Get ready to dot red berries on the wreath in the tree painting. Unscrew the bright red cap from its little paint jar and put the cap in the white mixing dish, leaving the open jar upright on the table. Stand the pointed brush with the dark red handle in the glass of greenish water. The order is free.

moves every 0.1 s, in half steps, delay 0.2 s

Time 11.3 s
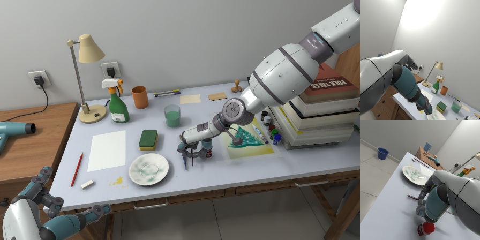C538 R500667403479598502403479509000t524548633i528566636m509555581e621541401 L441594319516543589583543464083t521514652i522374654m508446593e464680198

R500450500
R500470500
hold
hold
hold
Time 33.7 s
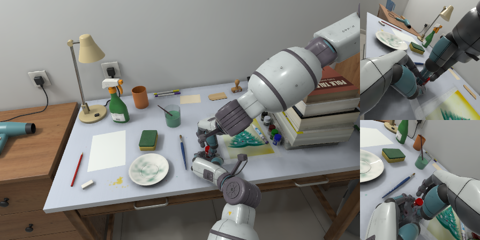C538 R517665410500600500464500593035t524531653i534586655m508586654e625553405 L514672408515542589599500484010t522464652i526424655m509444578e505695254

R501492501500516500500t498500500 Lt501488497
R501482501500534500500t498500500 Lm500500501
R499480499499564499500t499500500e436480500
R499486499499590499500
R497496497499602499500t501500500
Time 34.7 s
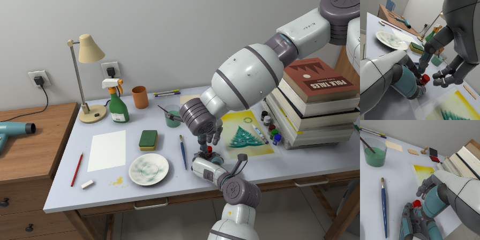C538 R517661410499600500570501571034t522531653i534585655m509585655e594550404 L514672408514542589599500484011t522466653i524424655m509444578e505695254

R500502500497604497500 L501500501t502487497
R500502503496604499500
R499500501497604500500e502530510
R500500500499604499500 L500500500
R501500501497604500500
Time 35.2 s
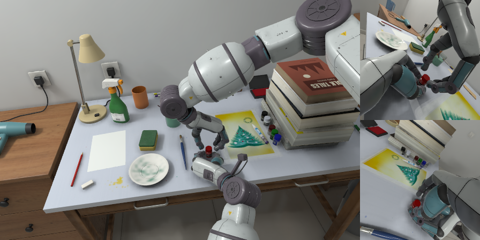C538 R517661410499600501598501482034t522531653i534585655m509585655e588557405 L514672408515542589599500484011t522466653i524424655m509444578e505695254

R501500501496604502500e550522514
R501500501496604502500
R503502503496598502500
R501508501497576503500e563516509
R500516500499550501500e543518507
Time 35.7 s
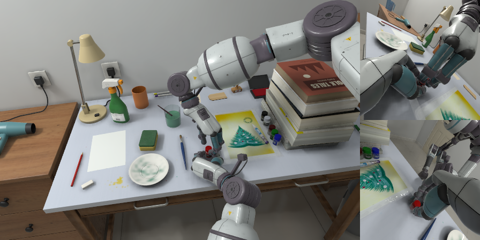C538 R517661410501600501541500409034t522531653i534585655m509585655e600561408 L514672408515542589599500484011t522466653i524424655m509444578e505695254

R500518500499524501500
R499516501
hold
R500504500i500501500
hold
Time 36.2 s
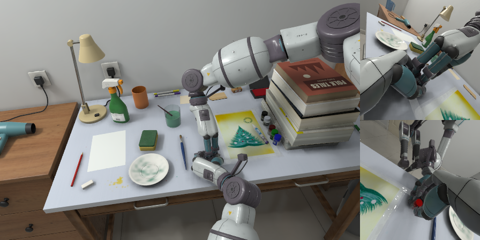C538 R517664410500600500511500401033t522531653i533584654m509585655e605564409 L514672408515542589599500484011t522466653i524424655m509444578e505695254

R503502500
Rt500502500i500500501m500498500
R500502500t500505500i500497500m500495500
Ri501496500m500495500
Rt500504500i501495500m500495500 Lt503487497i501512496
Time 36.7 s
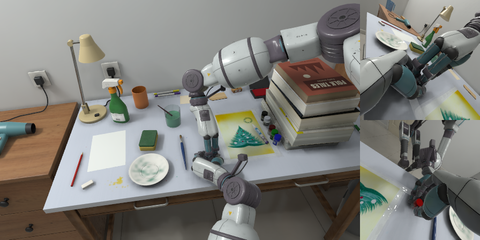C538 R517665410500600500511500401030t522533653i533583655m509583655e605564409 L514672408514542589599500484011t522466653i524424655m509444578e505695254

Rt500504500i500496500m500495500
Rt500499500i500495500m500495500
Ri500495500m500495500
Ri500495500m500499500
Ri500495500
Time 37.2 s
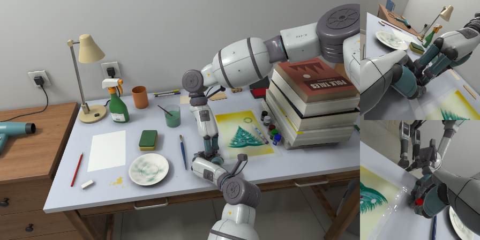C538 R517665410500600500511500401020t521534653i534575655m509575655e605564409 L514672408515542589599500484011t523466653i524424655m509444578e505695254

Rt500502500i500499500m500499500
Rt501513497i499496498m499494497
Rt502522494i498492497m499489496
Rt503523493i498490496m499489495
Rt503520494m499491496
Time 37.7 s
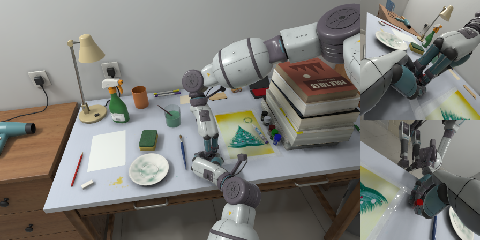C538 R517665410500600500511500401016t521537653i534573654m509573654e605564409 L514672408515542589599500484011t523466653i524424655m509444578e505695254

Rt502520494i498489496m500490496
hold
hold
R500500500500454500500
R500500500500406500500
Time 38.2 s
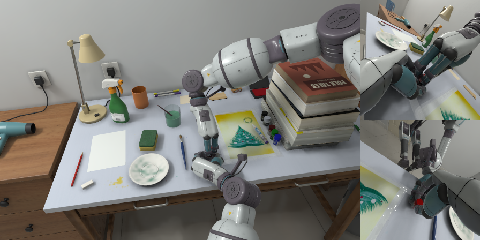C538 R517665410500600500511500401015t521537653i534573654m510573654e605564409 L514672408515542589599500484011t523466653i524424655m509444578e505695254

R497500497501388499500t503524493i498488496m499489495e420488488
R499498499504386498500t503527491i497486495m498488494 L499500499
R501498499504386498500t504529490i497485495m498487494e444480486
R500498497503386497500t503529490 L500498500
R497498497503386497500i497485494e483474489
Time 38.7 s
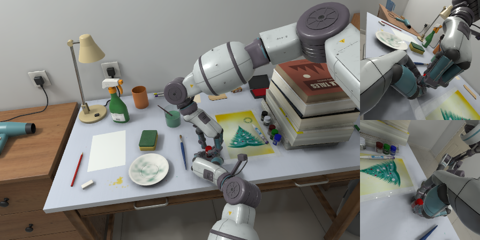C538 R518665410499600500588501453015t521537653i534573654m508572654e589560406 L514672408514542589599500484012t523466653i524424654m509444578e505695254

R499496499504386498500 Lt502487497
R500496497503386500500 Lt501487497
R500496497503386500500e534470496
R500496497503386500500
R501498499503386500500 Lt502484496i502515496
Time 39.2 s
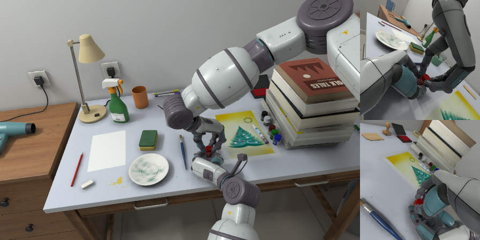C538 R517664410500600499584500554014t522538653i534573654m508572654e590553404 L514672408515542589599500484011t523466653i524424654m509444578e505695254

R501496499501386501500e591488503 Lt502485496i502513496
R501496499501386501500 Lt502487497i502512497
R501496499501386501500e630514505 Lt501485496i502513496
R501496499500394503500 Lt501487497i502512497
R503492497500434503500 L500500500
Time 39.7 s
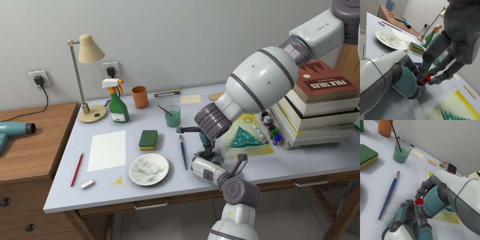C538 R517664410502600500493500600014t522538653i534573654m508572654e615550405 L514672408515542589599500484011t523466653i524424655m509444578e505695254

R501486499500476503500 Lt502487497i502512496
R499478499
R500472500t501522492i498487495m501491496 L499500499
R501464501t500520494i498488496m501492497
R501462501 L500500500
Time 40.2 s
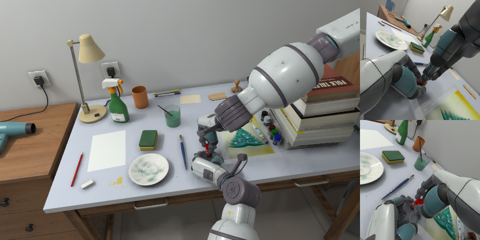C538 R517659410501600500464500593014t521538653i534573654m508572654e627551403 L514672408515542589599500484011t522466653i524424655m509444579e505695254

R500474500t501520494
hold
hold
hold
Lt501490498i501509498
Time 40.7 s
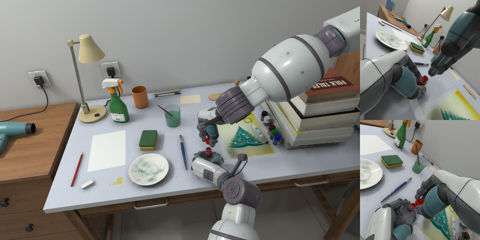C538 R517654410500600500464500593015t519537653i534572654m509573655e629549402 L514672408515542589599500484011t523466653i524424655m509444579e505696254

Lt500497499i500503499
Rt504520494 Lt500501500i500500499
R500500500 Li500500499
Lt500501500i500499500
hold
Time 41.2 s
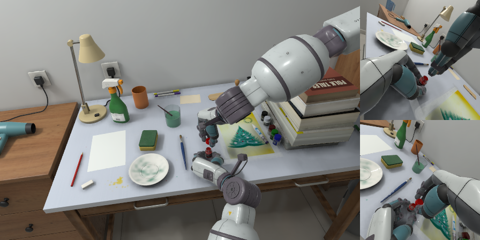C538 R517654410500600500464500593015t520537653i534572654m509573655e629549402 L514672408515542589599500484014t522467653i523422654m509444579e505696254

Lt500503500i500497500
Lt500506500i499492500m500502503
Lt500509500i499488500m500500507
Li499490500m500500507
Lt499504500i499494500m500500508
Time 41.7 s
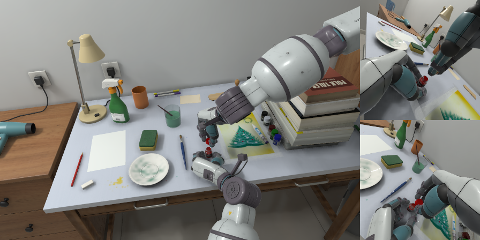C538 R517654410500600500464500593015t520537653i534572654m509573655e629548402 L514672408515542589599500484024t522474653i523414655m509445582e505696254

Lt499500500m500501506
R496500499 Lm500501505
R471494492500492500500 Lm500500503
R444488483500484500500e458486501
R424486478500480500500e439484500
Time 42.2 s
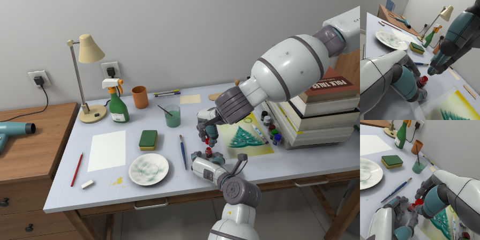C538 R515654409500600500462500593015t520537653i534572654m509573655e627548402 L514672408514542589599500484029t522476653i522408655m509446592e505696254

R417490477500478500500
R414494477500478503500t504523493i497487495m499489495
R414500474499478501500t505526491i497486494m499488494 L498498496
R414506474500478500500t505529490i497484494m499486493 L498486473t499500501e487500482
R414512477501478501500m499487494e431510501 L497474451e481504468
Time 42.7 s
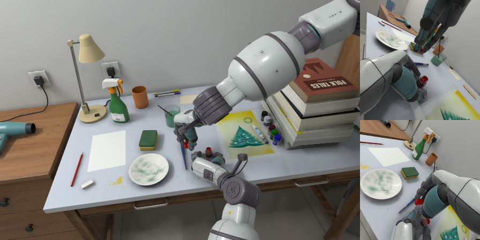C538 R493652403501600500445501583015t521537653i534572654m509573654e608543402 L514672408514542589599500484029t521476653i522408655m509445592e505696254

R416518476500476503500e444540513 L505468436e486510462
R420526477499478501500e450560518 L518468432t501500499e496514461
R424530481500480503500e451562517 L526468431e502514463
R427530481500480503500e455560513 L529472434e506512467
R439528483500484503500e465556511 L527476443e506510473
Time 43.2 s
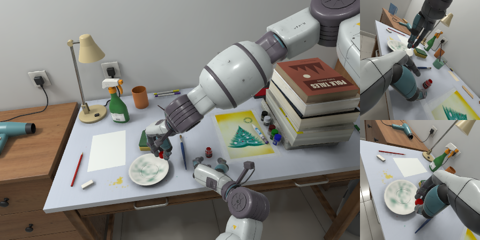C538 R470657397501600500429501570014t521537653i535572654m509572654e590552404 L517664391514542590599500484029t522476653i522408655m509445592e503698244

R456522489500488503500e472540506 L523482455e506508479
R477514495 L513488477
Rt504526491i496485494m499489495
Rt504523493i497487495m499490496 L501500499
Rt504520494i497488496m499492497
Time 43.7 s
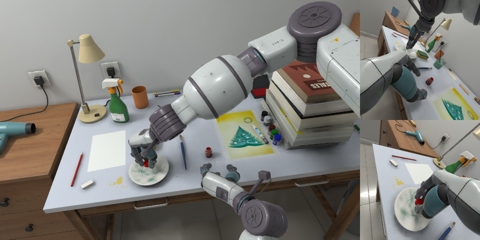C538 R460662394500600500422500563015t521537653i534572654m509572654e583560405 L521659382514542589599500484029t522476653i522408655m509445592e504700240

hold
R500500500
R500508500
R500520503
R499530504e497524506
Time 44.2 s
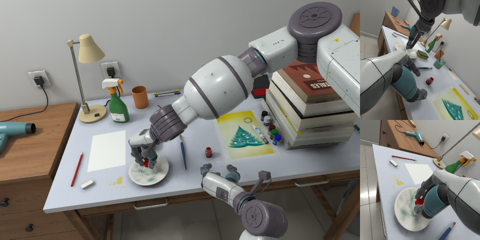C538 R460662394500600500423500563015t522537653i534573655m509573654e583560405 L521660382514542589599500484029t522476653i522408655m509445592e504700240

R497532506e503544511
R499530504e507548513
R499526504t501520494i497487495
R499516501
hold
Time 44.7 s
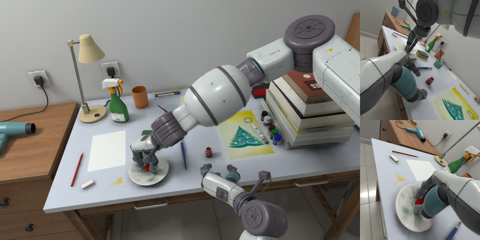C538 R460670395500600500423500563015t522537653i534574655m509573654e583569407 L521660382514542589599500484029t522476653i522408655m509445592e504700240

Rt503523493i498486494m500490495
R501506501t503525492i498484494m500488495
Rt504528490i497483493m499487494
Rt502515496i498491497m499494497
Rt499500500i499500500m499500500
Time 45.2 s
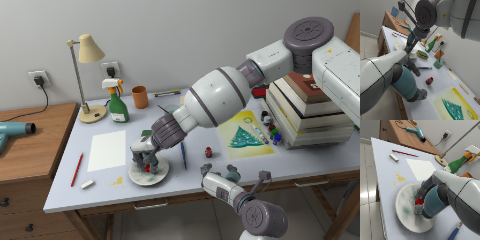C538 R460670395500600500423500563015t521537653i534573654m509573654e583569407 L522660382514542589599500484029t522476653i522408655m509445592e504700240

Rt500499500i500501500m500501500
hold
Rt500499500i500501500m501501500
Rt500498500
Rt500494500i500505500m500505500
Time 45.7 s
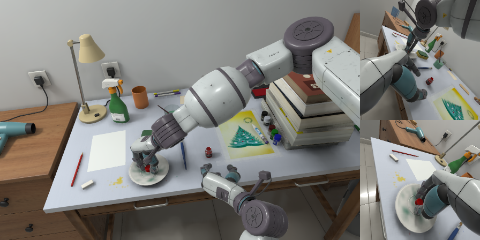C538 R460670395500600500423500563018t521536653i533575655m508575655e583569407 L522660382514542589599500484029t522476653i522408655m509445592e504700240

Rt500490500i500512499m500513499
Rt500489500i500514499m500514499
Rt500489501m500508500
Ri500501500m500501500
Ri500497501m500498501
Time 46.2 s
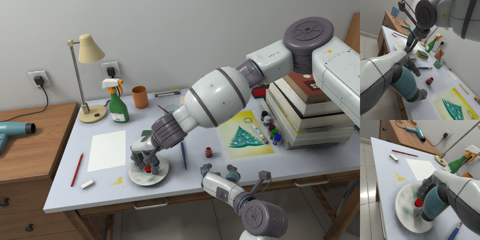C538 R460671395500600500423500563041t521528652i533589654m509589654e583569407 L521660382514542589599500484029t522476653i522408655m509445592e504700240

Rt500502501i500500501
Rt500501500m501500500
Rt501512498i500496499m500495498
Rt502520496i499491498m500491497
Rt502522495i499490498m499491497
Rt501513497
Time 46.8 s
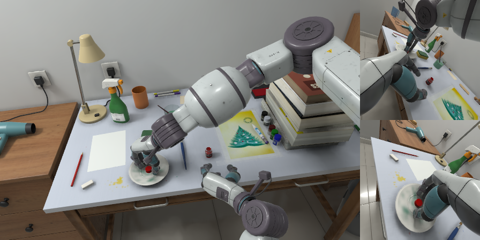C538 R460671395500600500423500563033t522531652i533586654m509584653e583569407 L522660382514542589599500484029t522476653i522408655m509445592e504700240

R501490499t500502500i500497500m500498500
R501468499t499494502i500500501m500501502
R499442501t498489503i501503501m501504502
R497424500e515464495
R496416502t500495501m500503501e518464495
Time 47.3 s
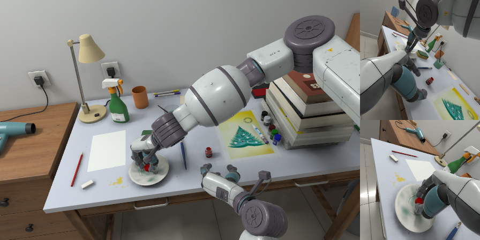C538 R460666395500600500422500563021t522539651i533581654m509580653e584565406 L521660382515542589599500484029t522476653i522408655m509445592e504700240

R496418504t500497500i500503500m500504500e513462493
R495422506m500503500e511460491
R493430504t500498500e510468493
R494442503
R497456503
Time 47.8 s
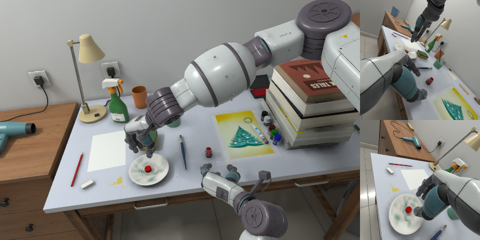C538 R459645396500600500423500563035t521531653i534586654m509586654e588556404 L521660382515542589599500484029t522476653i522408655m509445592e504700240

R497470500
hold
hold
hold
hold
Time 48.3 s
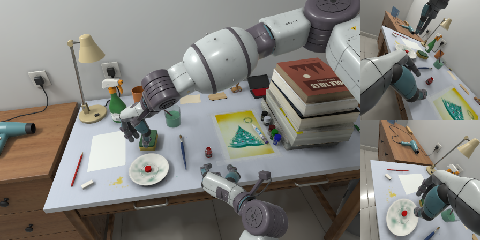C538 R458636396500600500423500563036t521530653i534586654m509586654e588552403 L521660382514542589599500484029t522476653i522408655m509445592e504700240

hold
R500498500
hold
hold
hold
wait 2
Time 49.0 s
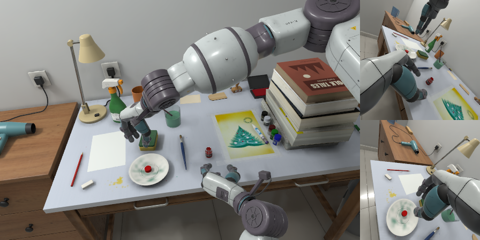C538 R458636396500600500423500563036t521530653i534586654m509586654e588552403 L521660382515542589599500484029t522476653i522408655m509445592e504700240

hold
hold
hold
hold
hold
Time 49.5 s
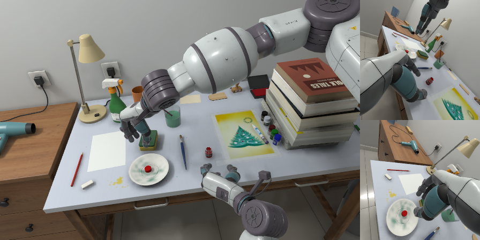C538 R458636396500600500423500563036t521530653i534586654m509586654e588552403 L521660382514542589599500484029t522476653i522408655m509445592e504700240

done
